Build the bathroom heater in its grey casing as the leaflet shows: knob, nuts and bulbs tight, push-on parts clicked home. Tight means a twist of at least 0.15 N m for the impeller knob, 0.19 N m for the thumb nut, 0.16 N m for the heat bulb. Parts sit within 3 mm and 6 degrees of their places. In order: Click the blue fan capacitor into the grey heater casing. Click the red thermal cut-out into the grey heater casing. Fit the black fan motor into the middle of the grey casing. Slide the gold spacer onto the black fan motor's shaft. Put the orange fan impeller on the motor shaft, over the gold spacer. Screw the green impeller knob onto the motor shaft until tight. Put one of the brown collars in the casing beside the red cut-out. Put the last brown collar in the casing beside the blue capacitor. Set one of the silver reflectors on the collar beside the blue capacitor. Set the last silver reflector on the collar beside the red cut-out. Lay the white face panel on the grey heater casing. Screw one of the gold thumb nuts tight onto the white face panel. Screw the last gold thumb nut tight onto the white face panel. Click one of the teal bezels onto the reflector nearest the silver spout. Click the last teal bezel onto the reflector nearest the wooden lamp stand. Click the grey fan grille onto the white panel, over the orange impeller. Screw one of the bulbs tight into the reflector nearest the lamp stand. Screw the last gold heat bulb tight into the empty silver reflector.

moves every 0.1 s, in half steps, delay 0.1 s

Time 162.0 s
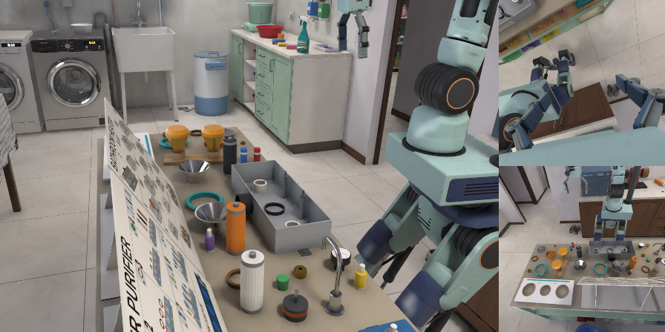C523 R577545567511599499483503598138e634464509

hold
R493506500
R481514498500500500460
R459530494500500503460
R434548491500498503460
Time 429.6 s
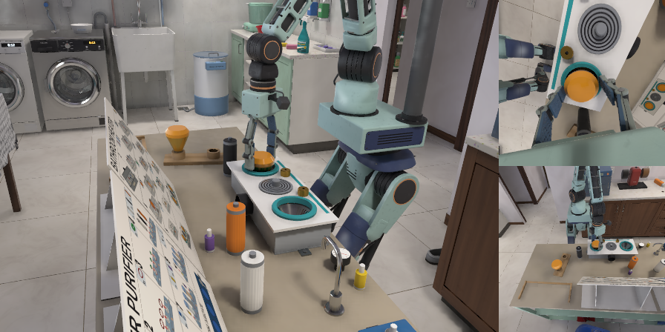C523 R512603508501600500437500423073e562470541

hold
hold
hold
R498500499500508500495
R500500500500544500500
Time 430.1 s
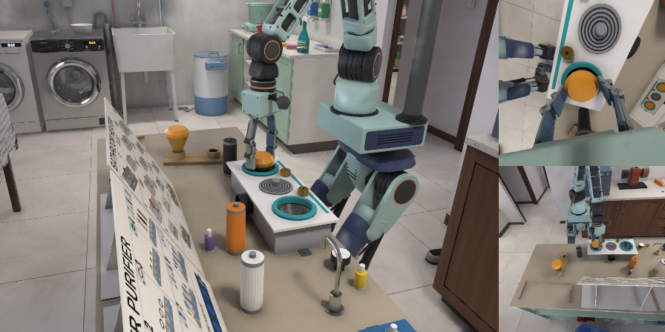C523 R512603508501600500436500423071e563470541

R500500500500584500500
R498500499500604497500
R498500499498606499500
R498500499501606498500e518506476
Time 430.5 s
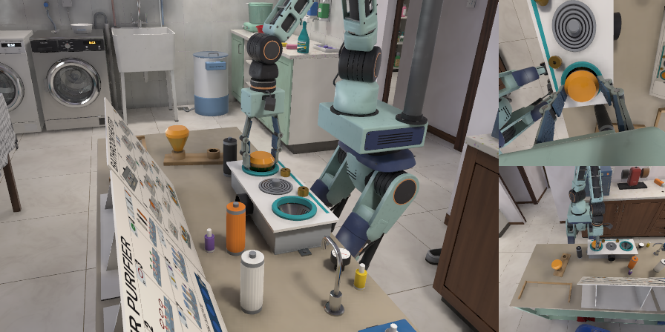C523 R512603508501600500406501466071e564470539

R498500499501606498500
R498500499501608498500
R498498499500606497500
R498498499498606499500e518508473
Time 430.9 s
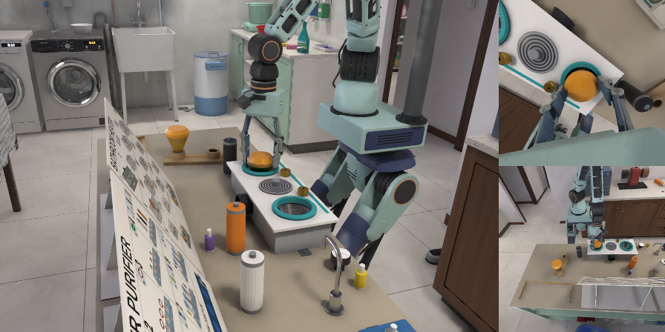C523 R512603508500600500411500546071e568471534

R498498499498608499500
R498498499498606499500
R497498500498606499500
R497498500498604499500e520514470
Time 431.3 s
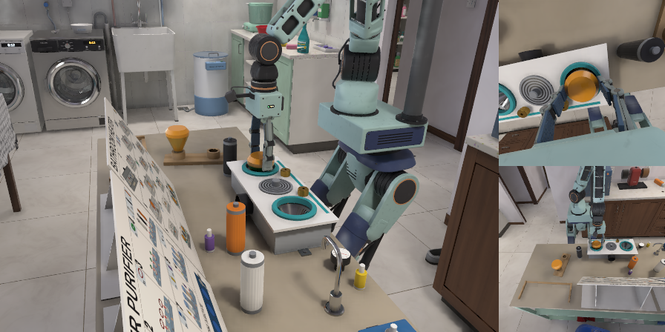C523 R512603508501600500473500596071e572473528

R497498500498606499500
R497498500498606499500
R497498500500608500500e526522465
R497498500500608500500
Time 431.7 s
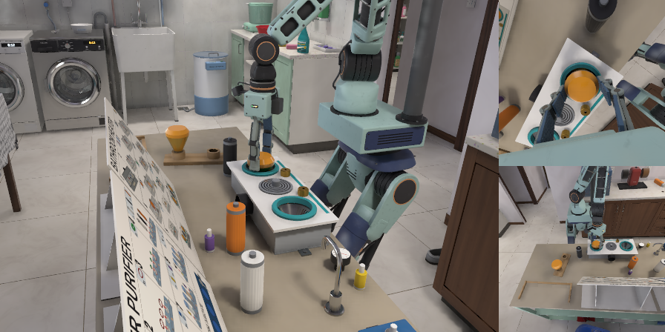C523 R512603508502600500551499586071e576477522

R499498502502606501500
R499498502502606501500e531530458
R499498502502606501500
R499496502502606501500
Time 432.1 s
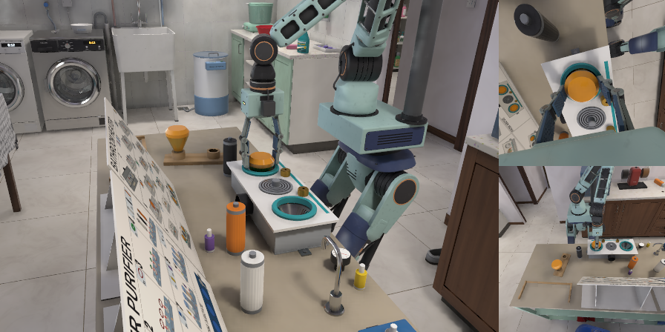C523 R512604508501600499598499522071e582483513

R499496502501598498500
R500496500500562500500e515526474
R500496500500520500500
hold
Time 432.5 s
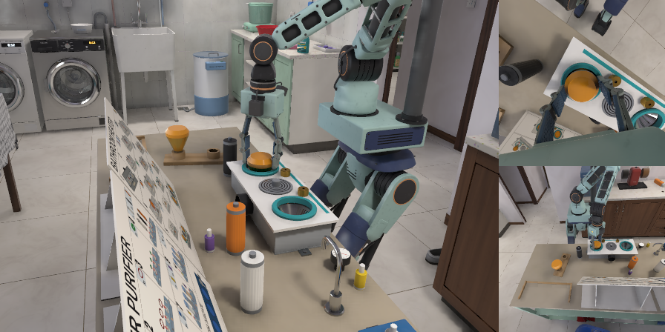C523 R512604508501600499590499457071e587489506

hold
R500496500501500498510
R500496500501500498509
hold
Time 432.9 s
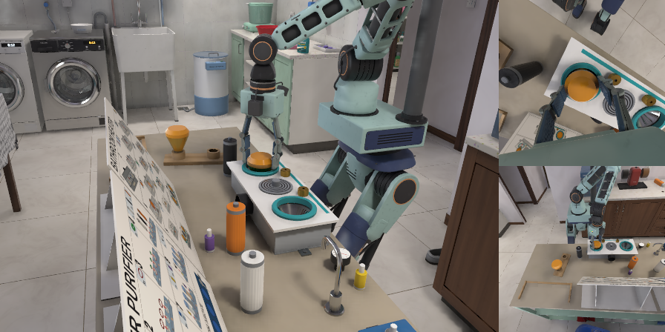C523 R512603507501600500589499455075e587490505

hold
R502502501500492500500
R500502500500454500500
R499500502500414500500
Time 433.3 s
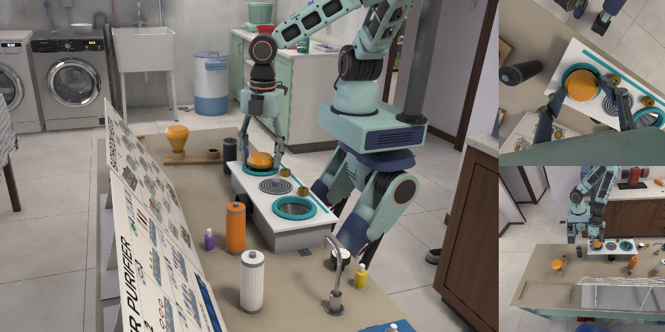C523 R512603508501600500592499462080e587490506

R499498502499398502500
R502500501499394502500e480466540
R500500500500392500500
R500500500500394500500
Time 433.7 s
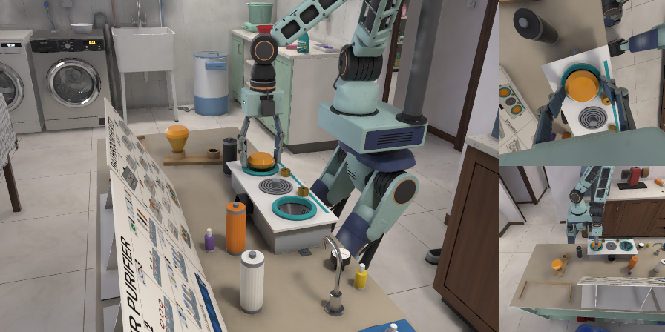C523 R512603508501600500593499538080e582482514

R500498500500394500500
R500500500500396500500e479480534
R498500499499394502500
R500500500499394502500
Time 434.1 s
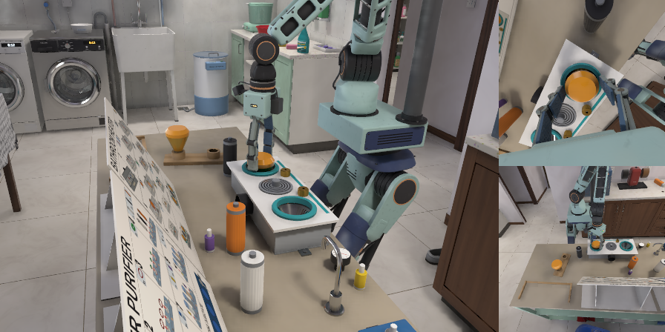C523 R512603508501600500536500593080e576477522

R502498501500394500500e478484529
R500500500500396500500
R501500498500394500500
R500500500500394500500
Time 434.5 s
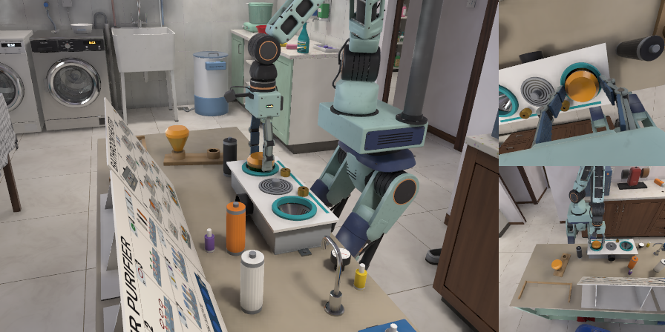C523 R512603508501600500457501590080e571473529

R500500500500394500500e484494521
R500500500500394500500
R500500500499394502500
R499500502499394502500
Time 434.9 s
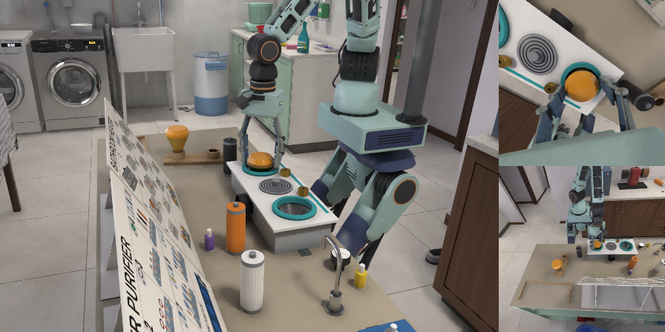C523 R512603508501600500402501520080e566471536

R500500500500396500500
R501500498500394500500e488496513
R500500500500394500500
R500500500500402500500
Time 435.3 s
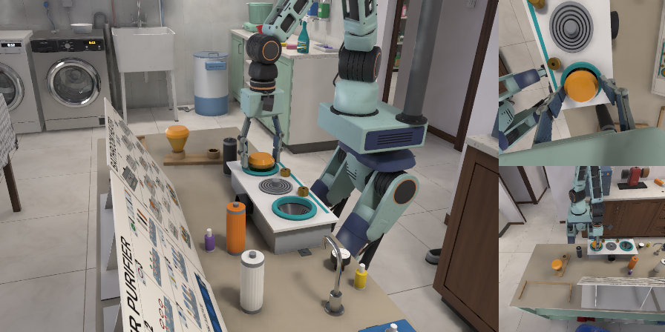C523 R512603507501600500413501451080e564470539

R499500502500438500500
R500500500500478500486
hold
hold
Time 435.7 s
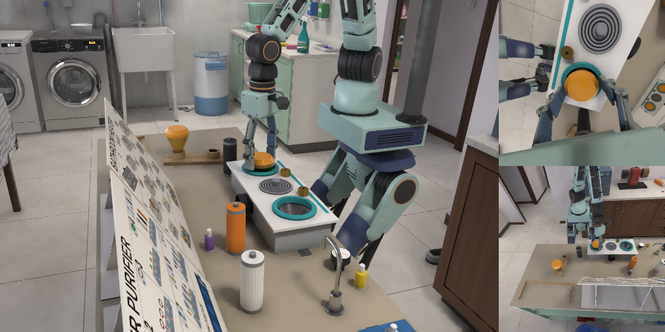C523 R512603508501600500437501422077e562470541

hold
R498500499499508502500
R500500500499546502500
R498500499500586500500
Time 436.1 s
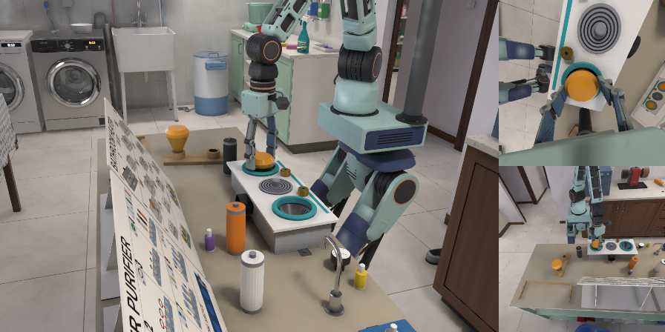C523 R512603508501600500431501427071e562470541

R498500499500602500500e517504480
R498500499500606500500
R498500499500608500500
R498498499500608500500
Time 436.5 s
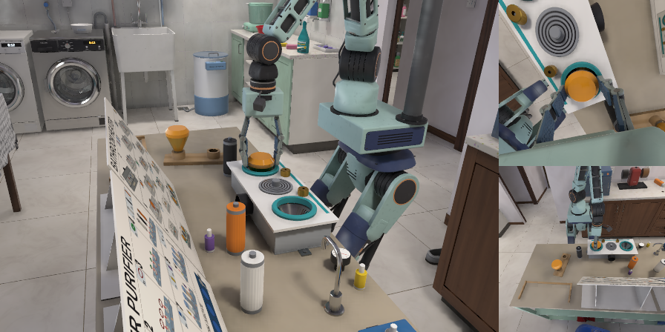C523 R512603508501600500400501496071e565471538

R498498499500606500500e518506476
R498498499501606498500
R498498499501606498500
R498498499500604500500
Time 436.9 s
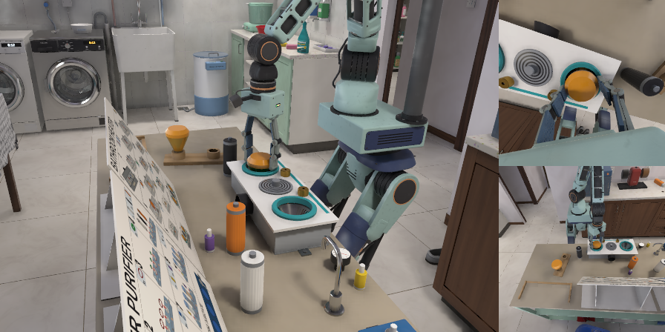C523 R512604508501600500429501570071e569472533

R498498499500606500500e523510472
R497498500500608500500
R498496499500608500500
R498496499500606500500e527516468
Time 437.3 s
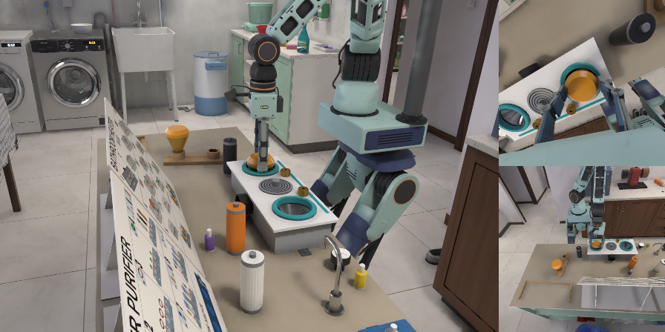C523 R512604508501600500503500600071e573474527

R498496499500606500500
R498496499500606500500
R498496499500606500500e529524462
R500496500500606500500
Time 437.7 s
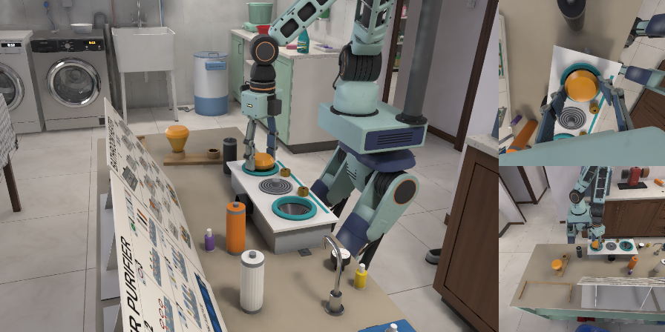C523 R512604508501600499575499567071e578478520

R500496500503606500500
R498496499503606500500
R498494499501606498500e525538456
R498494499500598500500
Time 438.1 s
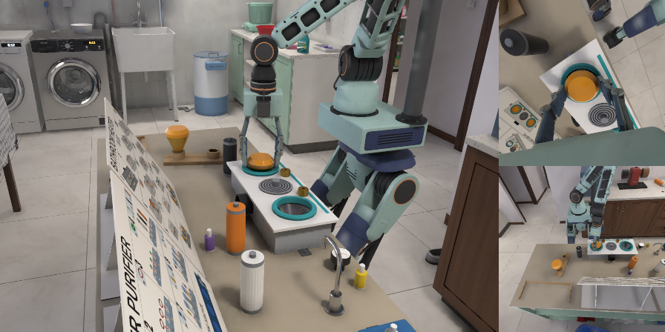C523 R512604508501600500600499491071e584485511

R498494499500560500500
R498494499500522500500
hold
hold
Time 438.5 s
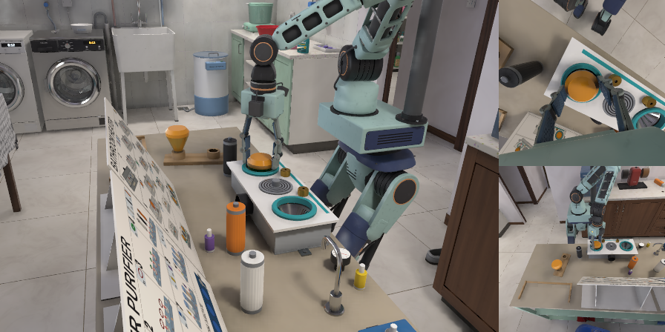C523 R512604508501600500590499456071e587490506

R498494499500502500510
R498494499500502500509
hold
hold
hold
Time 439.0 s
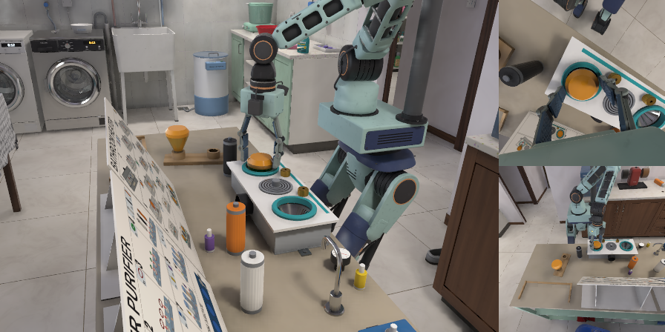C523 R511603507500600500590500455080e587490506

hold
hold
R502484501
R500462503
R499434502
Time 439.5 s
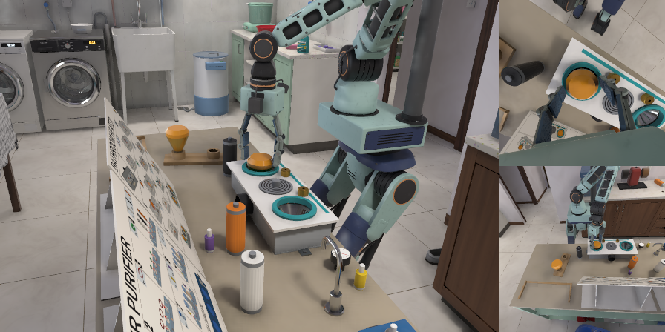C523 R512601508501600500590499455080e588489506

R492418507
R463438530e481484516
R435472554501494498500e439496504
R423494560501468498500e420492513
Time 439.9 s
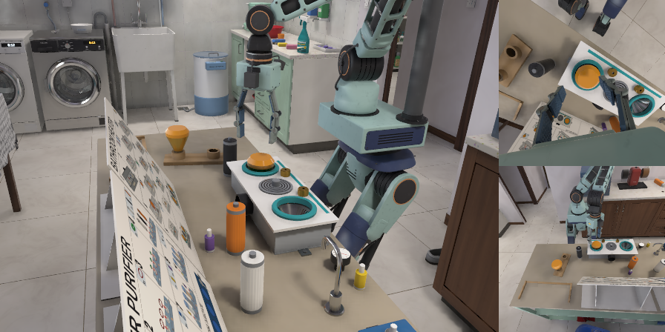C523 R506587512500600500590500456080e589484512

R431500556500440500507e424484525
R436500552502428501500
R437500550502428501500
R437498550500426500500
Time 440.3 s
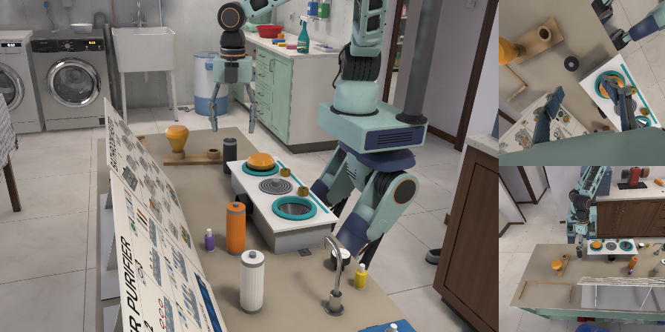C523 R491587524501600500600499499087e572482516

R437498550499426502500
R437500550500426503500
R437500550500424503500e443504530
R438500549502426501500
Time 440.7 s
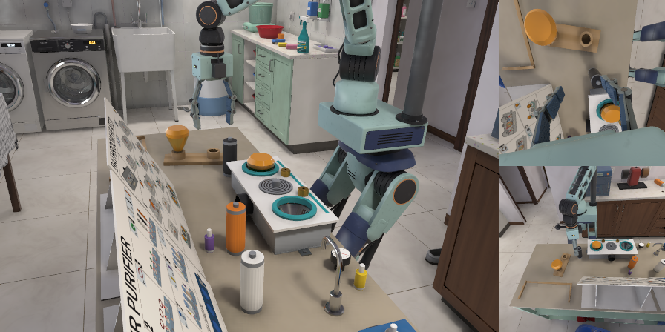C523 R477587535501600500585499553087e557480524

R437500550502426501500
R436500552499426502500
R439500552499426502500
R438498549502426501500
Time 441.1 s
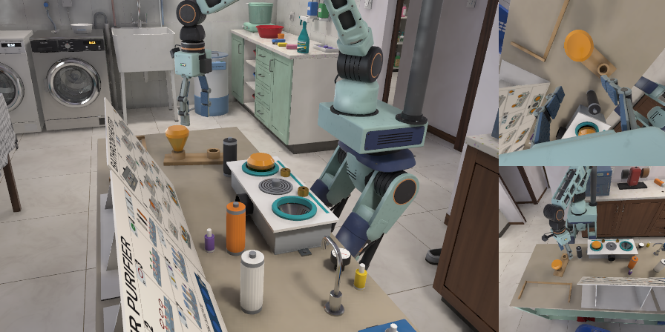C523 R463587546501600500542500591087e544482532

R440500547502428501500e449520532
R448510543500434500500e453522530
R459520534499444502500e460520527
R474524521499466502500
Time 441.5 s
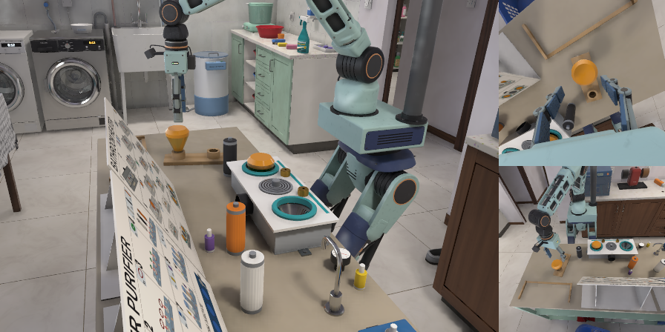C523 R451588555501600500491500600087e532486539

R491520506
R498510499
hold
hold
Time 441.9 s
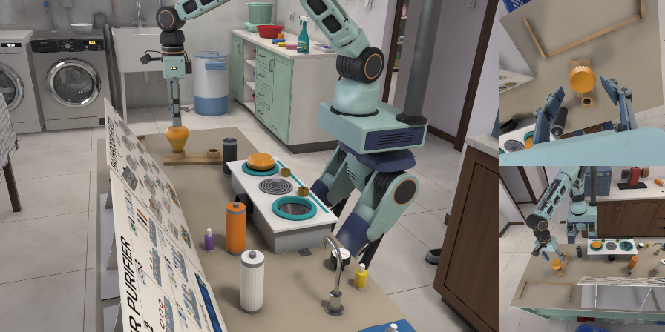C523 R449592557500600500481500598087e528489541

hold
R502514501
R500530503
R499540502
R500544500
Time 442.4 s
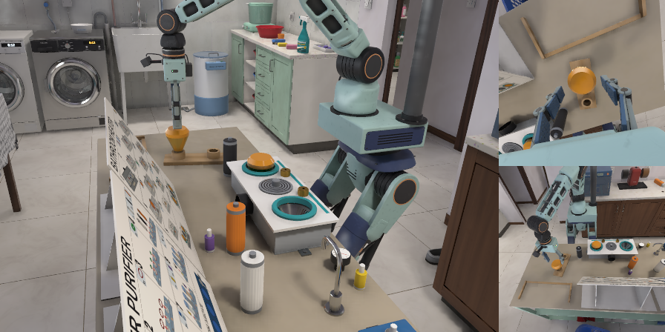C523 R449595557500600500482500598087e527490541

R501536498
R500522500
R500510500
R500504500
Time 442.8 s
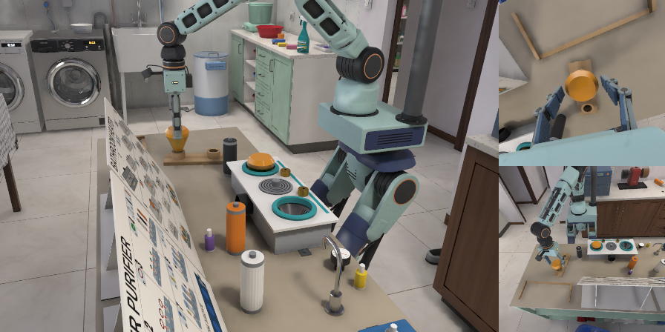C523 R449602557500600500482500598087e525492540

hold
hold
R500500500500498500479
hold
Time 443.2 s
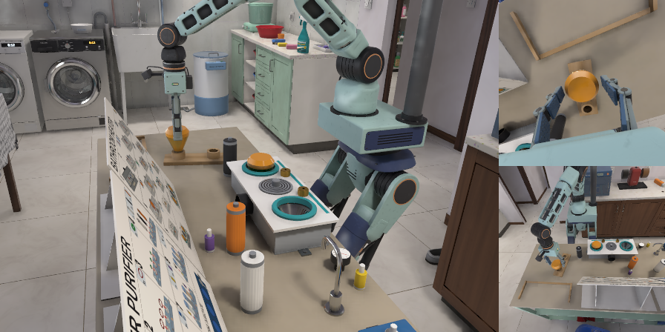C523 R449603557500600500482500598087e525492540

hold
hold
hold
hold
R500496500
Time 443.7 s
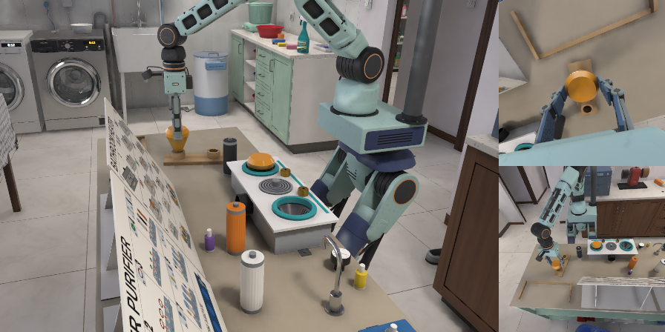C523 R449603557500600500481500598071e525492541

R500482500
R500464500
R501434498500488500500
R502408497500472500500
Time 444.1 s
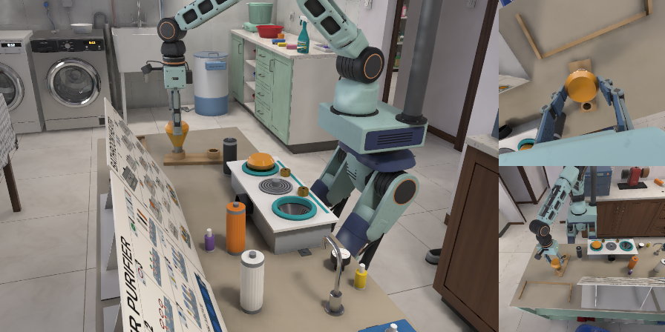C523 R449597557500600500480500598071e526491541

R511398488501452498500e538462513
R523406472501434498500e544460511
R540426447501426498500
R554452431501426498500
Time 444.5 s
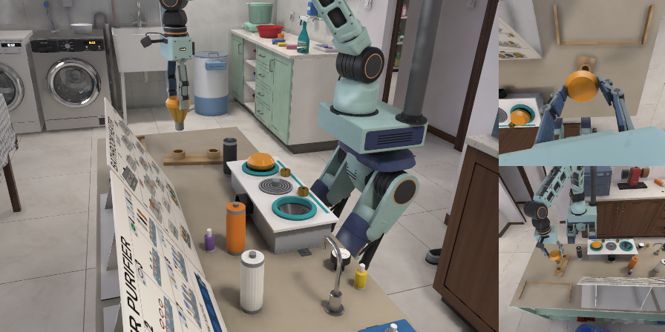C523 R452576553500600500442500582071e535482544

R561476418500426500500
R563494415500426500500
R566500412501424498500
R566500412500426497500
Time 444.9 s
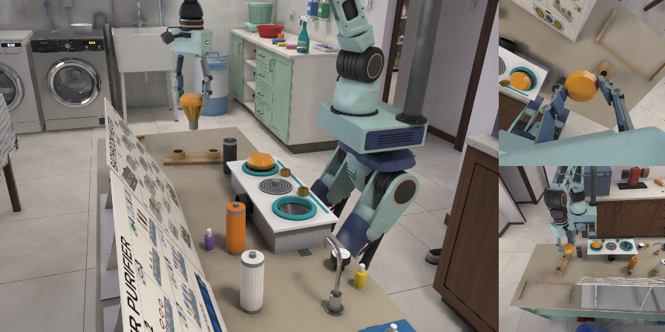C523 R466572535499600500407499537071e548474546

R566500412500426497500
R565500416498426499500
R566500412500426500500
R569500412500426500500e529492492
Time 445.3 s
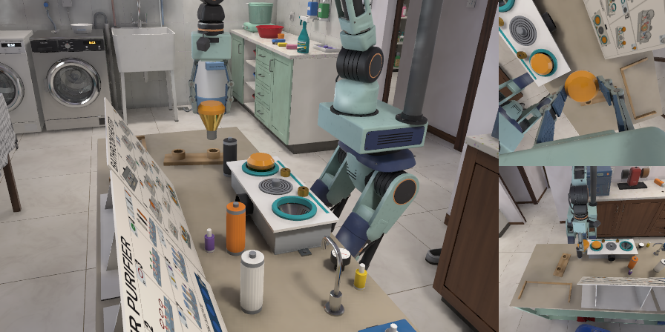C523 R481572516500600500402500480071e556470547

R567500413498426499500
R566500415498426499500
R563498415500426500500
R566498412500426500500
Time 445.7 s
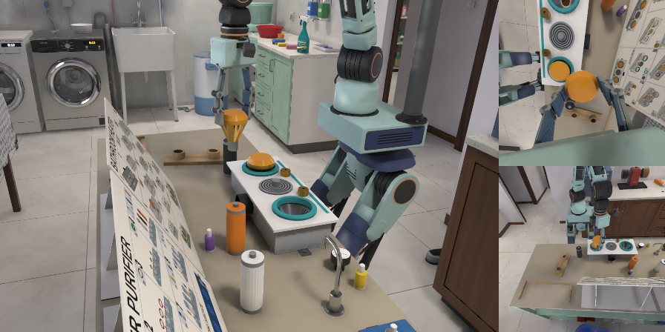C523 R496572498500600500429500430071e562468545

R566500412500426497500
R566500415500426497500
R566500415498426499500
R567500413500426500500
